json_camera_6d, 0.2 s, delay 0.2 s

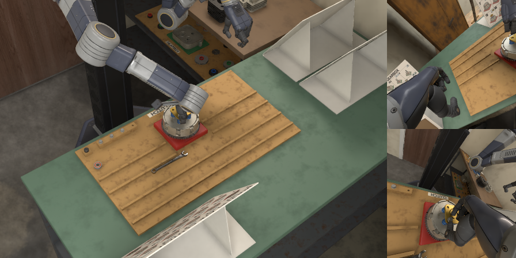R -42 -43 1601, -4 62 79, -17 -78 60, 8, tips 17 31 107, 18 64 108, 6 43 74, -10 40 66, -21 39 59. L 142 -302 1706, -3 65 76, -62 -61 50, 24, tips 16 -20 106, 16 -74 108, 6 -44 74, -10 -40 66, -22 -39 59. Base. Camera 1303, 3 -65 -76
{"right": {"position": [-0.042, -0.043, 1.601], "rotation": [-0.984, 0.113, -0.135, -0.172, -0.780, 0.601], "gripper": 0.008, "thumb": [0.017, 0.031, 0.107], "index": [0.018, 0.064, 0.108], "middle": [0.006, 0.043, 0.074], "ring": [-0.010, 0.040, 0.066], "little": [-0.021, 0.039, 0.059]}, "left": {"position": [0.142, -0.302, 1.706], "rotation": [-0.787, 0.451, -0.421, -0.616, -0.613, 0.495], "gripper": 0.024, "thumb": [0.016, -0.020, 0.106], "index": [0.016, -0.074, 0.108], "middle": [0.006, -0.044, 0.074], "ring": [-0.010, -0.040, 0.066], "little": [-0.022, -0.039, 0.059]}, "base": [0.000, 0.000, 0.000]}

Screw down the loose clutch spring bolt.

{"right": {"position": [-0.042, -0.043, 1.601], "rotation": [-0.985, 0.108, -0.132, -0.166, -0.781, 0.602], "gripper": 0.001, "thumb": [0.017, 0.036, 0.107], "index": [0.018, 0.059, 0.108], "middle": [0.006, 0.043, 0.074], "ring": [-0.010, 0.040, 0.066], "little": [-0.021, 0.038, 0.059]}, "left": {"position": [0.141, -0.302, 1.705], "rotation": [-0.787, 0.452, -0.420, -0.616, -0.612, 0.495], "gripper": 0.024, "thumb": [0.016, -0.020, 0.106], "index": [0.016, -0.074, 0.108], "middle": [0.006, -0.044, 0.074], "ring": [-0.010, -0.041, 0.066], "little": [-0.021, -0.039, 0.060]}, "base": [0.000, 0.000, 0.000]}
